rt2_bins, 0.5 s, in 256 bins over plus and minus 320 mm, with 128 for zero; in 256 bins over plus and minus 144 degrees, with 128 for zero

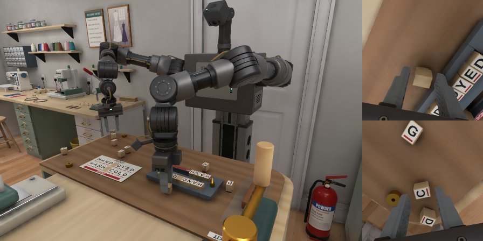R 428 -414 65, 0 0 -100, 84 -55 0, 36. L 640 80 42, 0 0 -100, -94 -33 0, 36. Base. Camera 1103 445 433, -79 -53 -30, -55 84 -2

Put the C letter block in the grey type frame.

0 128 128 128 128 128 128 171 128 128 131 128 128 128 208 128 128 128
